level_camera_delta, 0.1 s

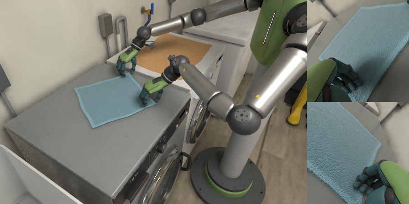R -129 618 968, -6 100 -4, -79 -7 -61, 33, tips 15 23 124, 21 71 125, 4 70 125, -12 71 122, -27 73 109. L -2 618 747, -6 100 0, 99 6 11, 32, tips 14 -23 124, 21 -71 125, 4 -70 125, -12 -71 122, -27 -73 109. Camera 634, 1 65 76, 100 -1 0

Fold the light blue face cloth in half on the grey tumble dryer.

R500505500500500500492t500504500i500495500m500495500r500495500l500496500 L500506500499500500493t501497500i500504500m500505500r500505500l500505500
